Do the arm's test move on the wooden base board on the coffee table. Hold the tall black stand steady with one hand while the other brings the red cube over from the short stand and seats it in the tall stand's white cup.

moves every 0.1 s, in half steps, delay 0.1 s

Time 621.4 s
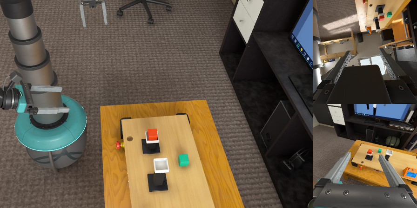C549 R439685409581542540542505410080e347630427 L449687519521545413598492519080e373649552

hold
R511498496500502500500 L510496488504502495500
R526494490500504497500 L523492469509506486500
R543490486501504496500 L536486449515514476500
R554486482501506496500 L545484436521520465500
R559484478499508494500 L551480431524522458500
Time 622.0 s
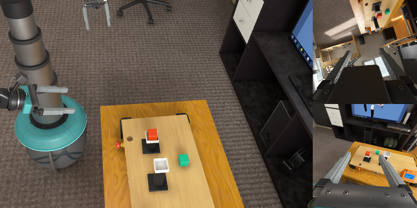C549 R448683406584540538539505408080e351633424 L456685509521550416596474508080e378650549

R562484478499510494500 L553480429527524455500
R565484478499510494500 L553480429529528452500
R566482476501508493500 L553480429529528449500
R564482475501508493500 L551478431529530449500
R563484477499510494500 L551478431530532447500
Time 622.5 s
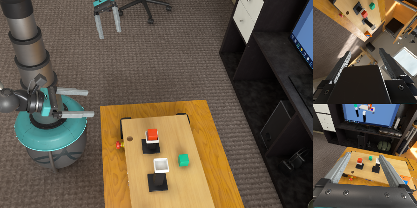C549 R465678400589534531532503405080e360638420 L471680490526561425573437473080e390652544

R563484477499510494500 L554478431533532444500
R563482477499508494500 L554478431532532441500
R563484477499508494500 L554478431532534441500
R565484478501510493490 L555478429534536440500
R565484478501510493500 L555476429533538437500
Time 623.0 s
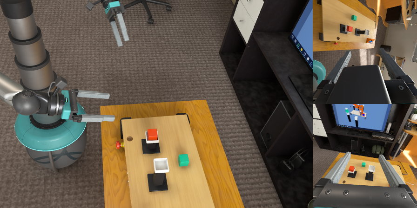C549 R484673393593528523523501403075e372642415 L487673469539565435510427433080e405650539

R563482477499510494500 L554476428533538434500
R563484477501508496500 L555478429534538433500
R563484477501508496500 L555478429536538431500
R565486478499510494500 L555478429537538429500
R562488481499510494500 L555480429537540429500
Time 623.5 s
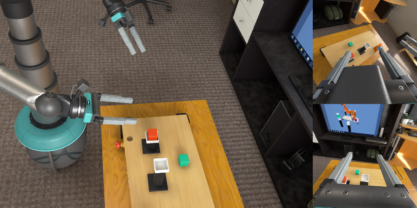C549 R500670388596524516516500401070e385645412 L501668451554557438451462421080e420645533

R554490485499508494500 L550484435531536437500
R544492487501506496500 L543490445525528451500
R529494493500504497500 L528494463515516469500
R513498497
hold
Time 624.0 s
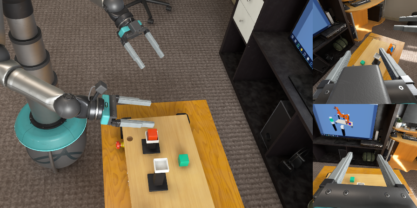C549 R510668385597521511512500401070e394646411 L511665439561547436427501431080e429639527

hold
hold
R500502500 L501502498
R500508500e500508500 L500508500e500506500
R500514500e500516500 L500514500e502516501
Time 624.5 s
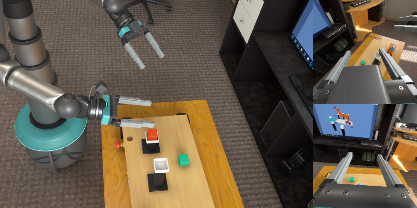C549 R510669385597521511512500401070e394646411 L511666439561547436428500431080e429639527

R500522500e498524499 L500522500e500524500
R500528500e498530499 L500528500e500530500
R500536500e500536500 L500536500e500536500
R500542500e502540501 L500542500e500540500
R500548500e503542503 L500548500e498542499
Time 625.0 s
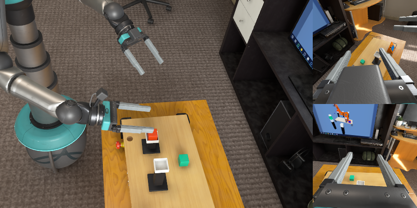C549 R510677385597521511512500401070e394655412 L511674439561547436428500431080e429648527

R500552500e505544504 L500552500e498542499
R500548500e503542503 L500548500e498542499
R500542500e500540500 L500542500e500540500
R498538499e500540500 L500538500e500540500
R498540499e500540500 L502540501e500540500
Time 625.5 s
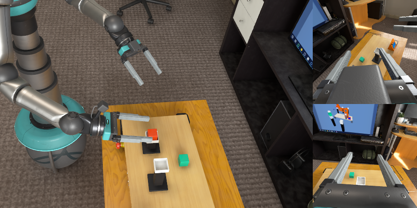C549 R510690385597521512512500401070e395666412 L511687439561547436428500431080e429659527

R500538500e498540499 L500538500e500540500
R500540500e500540500 L500540500e500540500
R500540500e500540500 L500540500e500540500
R500538500e498540499 L500538500e502540501
R500540500e501540498 L500540500e500540500
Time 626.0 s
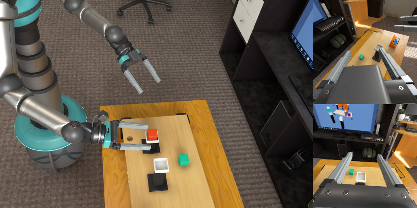C549 R510702385597521511512500401070e395677412 L511699439561547436428500431080e429670527

R500542500e500540500 L500542500e500540500
R500540500e500540500 L500540500e500540500
R500538500e500540500 L500538500e500540500
R500538500e500540500 L500538500e500540500
R500540500e500540500 L500540500e500540500
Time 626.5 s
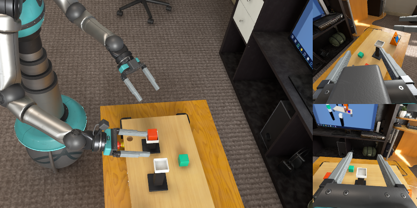C549 R510711385597521511512500401070e395688412 L511709439561547436428500431080e429681527

R500540500e498540499 L500538500e500540500
R500542500e500540500 L500542500e500540500
R500542500e500540500 L500542500e500540500
R500540500e500540500 L500540500e500540500
R500538500e498540499 L500536500e500540500
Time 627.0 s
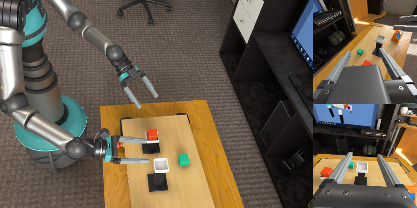C549 R510724385597521511512500401070e395699412 L511721439561547436428500431080e429692527

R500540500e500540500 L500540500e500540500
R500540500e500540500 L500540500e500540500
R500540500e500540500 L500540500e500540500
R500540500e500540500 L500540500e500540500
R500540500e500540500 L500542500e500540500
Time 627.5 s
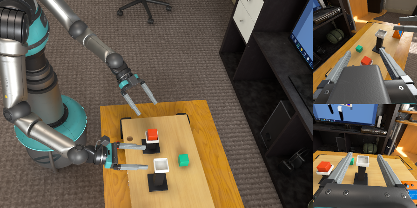C549 R510733385597521511512500401070e395710412 L511731439561547436428500431080e429703527

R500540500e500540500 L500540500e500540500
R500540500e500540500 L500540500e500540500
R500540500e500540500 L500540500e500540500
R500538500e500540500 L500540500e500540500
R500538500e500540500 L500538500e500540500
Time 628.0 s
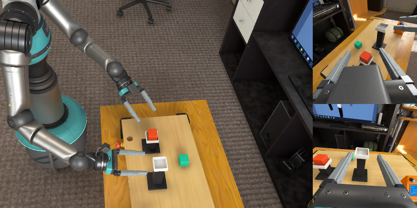C549 R510745385597521511512500401070e395721412 L511743439561547436428500431080e429714527

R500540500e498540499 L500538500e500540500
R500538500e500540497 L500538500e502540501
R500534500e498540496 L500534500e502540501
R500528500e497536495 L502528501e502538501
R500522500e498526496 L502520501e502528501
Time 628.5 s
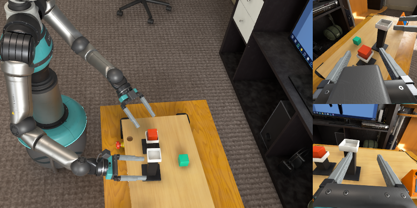C549 R510754385597521511512500401070e394731411 L511752439561547436428500431080e429725527

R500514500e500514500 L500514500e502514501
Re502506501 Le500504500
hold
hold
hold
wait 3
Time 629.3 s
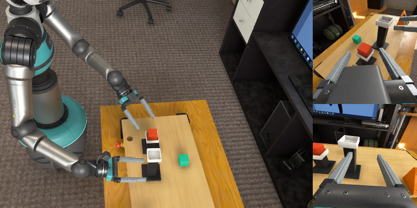C549 R510755385597521511512500401070e394733411 L511753439561547436428500431080e429727528

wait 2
R501504527500502500500
R505506551501504498500
R522510559501504498500
R539514553500504500500
R551512536500504500500
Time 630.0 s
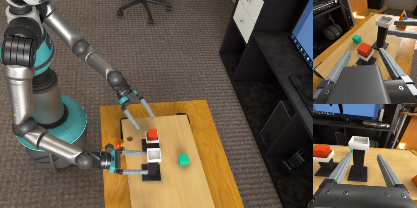C549 R515757396598520509509500400070e395736417 L511753439561547436428500431080e429727527

R549512519
R539510506
R526506503500500500460
R514504501500500500460
R506502499500500500460
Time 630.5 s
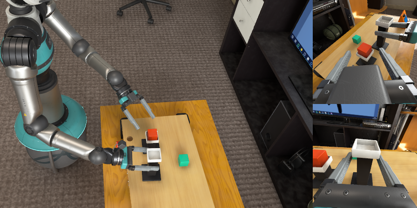C549 R524760399598520508508500400055e404736419 L511753439561547436428500431080e429727527

R501502498502500501460
R500500500500500500460
R500500500499500502460
R500500500500500500490
R500500500500500500490
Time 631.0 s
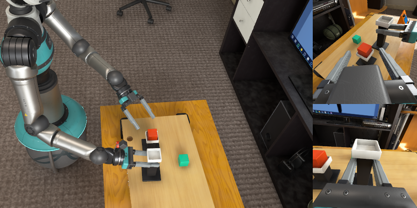C549 R524760399598520508508500400036e404736419 L511753439561547436428500431080e429727528

R500500500500500500490
hold
hold
hold
Le517488514
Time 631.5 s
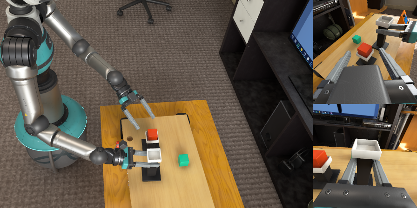C549 R524760399598520508508501400036e404736419 L511753439561547436428500431080e429727528

Le529480524
Le529478524
R496500502500502500500 L501504496e524480512
R489498507500504500500 L509512489
R483496512500508500500 L517520483500498500500
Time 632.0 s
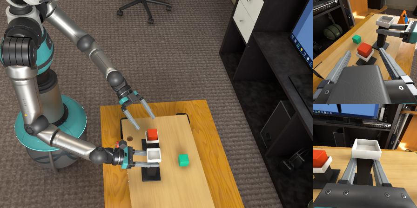C549 R523759400598521506506500400036e402736419 L512755438561547436428500431080e436722531

R476496517500510500500 L522524476500496500500
R471498523500512500500 L523524478500496500500
R467500525500514500500 L523522478
R464500525501516498500 L521518481500498500500
R467500522501516498500 L517514483
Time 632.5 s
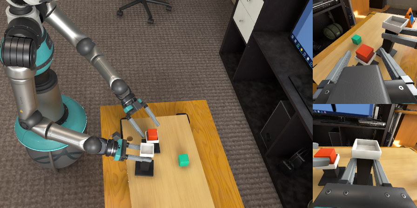C549 R514759406598521493493501400036e393739431 L518760432563547438430500429080e437719520

R472500518500512500500 L513510487
R480504515500508500500 L510508490
R487504510500506500500 L508504494501500498460
L504502495500500500460
L501502498500500500460
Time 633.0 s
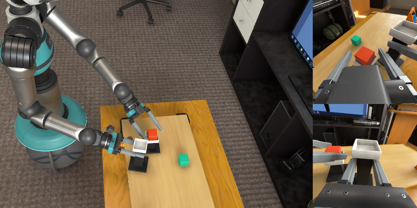C549 R510759409597520487487501401036e390740442 L520762430563547438430500429067e438716515

L500500500500500500460
L500500500500500500460
L500502500500500500490
L500500500500500500490
L500500500500500500490
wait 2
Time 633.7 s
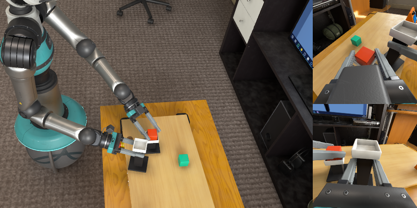C549 R510759409597520487487501401036e390740442 L520762430563547438430500429055e438716515

L500482500
L500462497e512494517
L495440491502504501500
L488424480502510501500
L478420467500516500500
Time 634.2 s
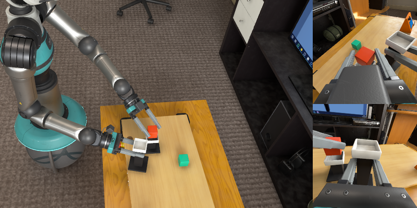C549 R510759409597520487487501401036e390740442 L519750428561547436428500431055e442713519

L469428449500520500500
L461444434500520500500
L456460425499520502500
L459478430500518500500
L466488444500514500500
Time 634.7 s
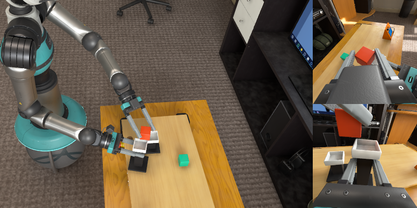C549 R510759409597520487487501401036e390740442 L508736409548547426416500446055e446705513

L480496468500508500500
L493500489
hold
L500500500
hold
Le507488504
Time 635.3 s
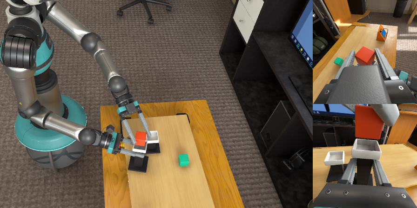C549 R510759409597520487487501401036e390740442 L506736406546547425415500448055e446704510

hold
L500502500e513480506
L500514500
L500526500502502501500
L500530497
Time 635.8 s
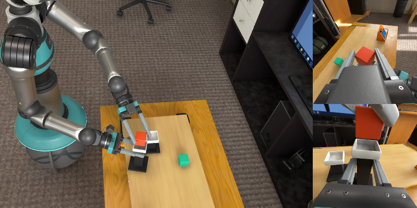C549 R510759409597520487487501401036e390740442 L506738406546547425415500448055e448701511

L501528498500500500500
L500526500
L500522500
L500514500
hold
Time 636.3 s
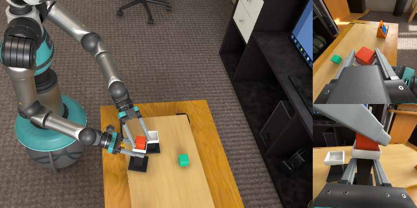C549 R510759409597520487487501401036e390740442 L506744406545547424414500449055e446703509

hold
L499504502502500501515
hold
L500502500500500500500
hold
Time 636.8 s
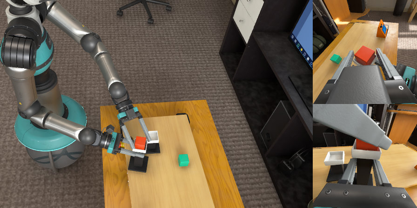C549 R510759409597520487487501401036e390740442 L506745406545547425414500448070e446703509

L498496506500500500510
L490488518
R503502497 L481478533
R510500490500496500500 L472466547
R520498482500492500500 L467458556
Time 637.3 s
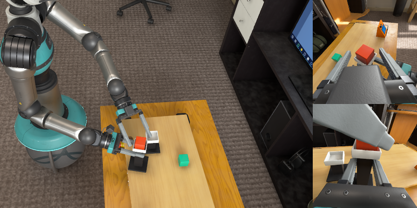C549 R511759408597520489488500401036e391740440 L502740413546547425414500448080e447707519

R529498477500490500500 L465452559
R534498474500486500500 L464450556
R539498468500484500500e530480403 L469452547
R542498465499484502500e536476408 L478462533
R538498466499486502500 L489480517
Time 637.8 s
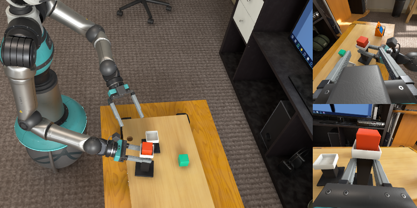C549 R519759401598521500500501400036e398736418 L495728426546547425414500448080e447708536

R530500473500488500500
R522502479500492500500
R514504486500496500500
R505504494500498500500 L500500500
hold
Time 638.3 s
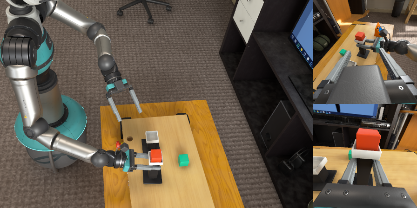C549 R526760395598520508508501400036e406734414 L494727427546547425414500448080e447708536

hold
R500504500499500502522
hold
hold
hold
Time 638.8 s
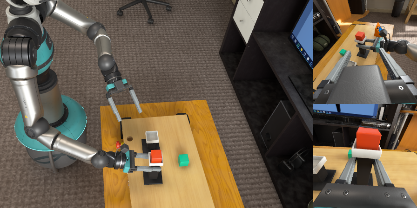C549 R526760395597521508508500400055e406734414 L494727427546547425414500448080e447708536

hold
hold
R492496501500500500522
R467492499
R439486496
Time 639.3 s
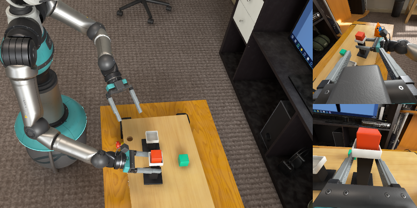C549 R523759395597521508508500400071e402734413 L494727427546547425414500448080e447708536

R415478493
R405472492
R410470493e407480494
R429474496e430480497
R464484496e466490501
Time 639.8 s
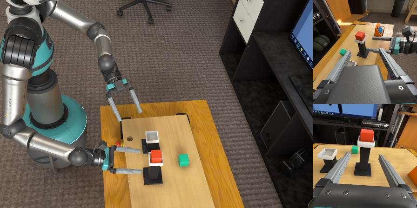C549 R502753394597521508508500400080e379730411 L494727427545547424414500448080e447708536

Re493500502
hold
hold
hold
hold
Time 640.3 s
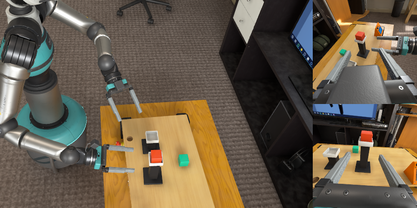C549 R499752393597521508508500400080e378730411 L494727427546547425414500448080e447708536

hold
hold
hold
hold
hold
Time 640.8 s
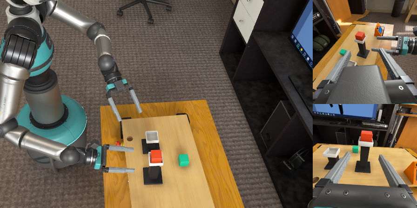C549 R499752393597521508508500400080e378730411 L494727427546547425414500448080e447708536

done
